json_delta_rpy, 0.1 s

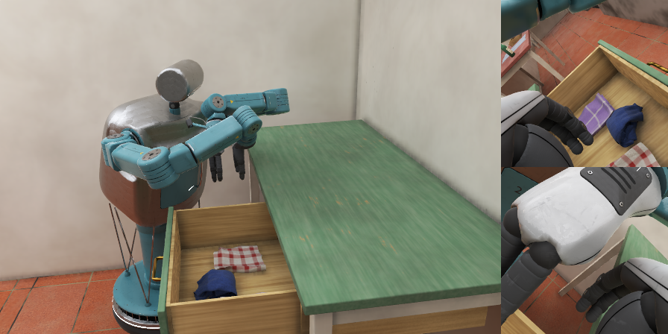R 498 -41 901, 1 -1 -100, -70 71 -1, 46, tips 15 16 124, 21 78 125, 4 77 126. L 440 -97 902, 0 0 -100, -70 71 0, 46, tips 15 -16 124, 21 -77 125, 4 -78 125. Base. Camera 1334 -1085 1451, -56 74 -37, 81 59 -4

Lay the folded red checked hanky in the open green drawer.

{"done": true}
